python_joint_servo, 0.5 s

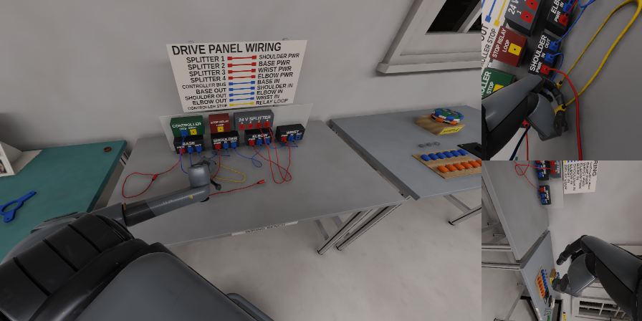R joints -31 74 28 138 45 -37 -16, 522 -393 283, 66 -41 -63, 64 75 19, 17, tips 16 23 123, 26 69 125, 6 44 75, -13 40 67. L joints -12 57 -20 112 -8 -62 54, 489 457 2, 6 46 -89, -96 -22 -18, 0, tips 16 -35 106, 25 -58 108, 6 -45 63, -14 -43 56. Torso joints 688. Base. Head 30 44. Camera 120 40 597, 62 36 -69, 50 -86 0
right.servo_j([-0.540, 1.295, 0.492, 2.400, 0.788, -0.653, -0.278])
right.gripper.move(0.017)
right.move_thumb(0.016, 0.023, 0.123)
right.move_index(0.026, 0.069, 0.125)
right.move_middle(0.006, 0.044, 0.075)
right.move_ring(-0.013, 0.040, 0.067)
left.servo_j([-0.213, 1.001, -0.349, 1.956, -0.141, -1.074, 0.944])
left.gripper.move(0.000)
left.move_thumb(0.016, -0.035, 0.106)
left.move_index(0.025, -0.058, 0.108)
left.move_middle(0.006, -0.045, 0.063)
left.move_ring(-0.014, -0.043, 0.056)
torso.move(0.688)
base.move(0.000, 0.000, 0.000)
head.move(0.527, 0.769)

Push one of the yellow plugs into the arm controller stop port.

right.servo_j([-0.535, 1.299, 0.487, 2.400, 0.784, -0.656, -0.272])
right.move_thumb(0.016, 0.024, 0.123)
left.servo_j([-0.086, 0.934, -0.570, 1.815, -0.518, -1.289, 0.897])
left.gripper.move(0.002)
left.move_thumb(0.016, -0.034, 0.106)
left.move_index(0.025, -0.059, 0.109)
left.move_middle(0.006, -0.044, 0.069)
left.move_ring(-0.014, -0.041, 0.062)
head.move(0.524, 0.769)
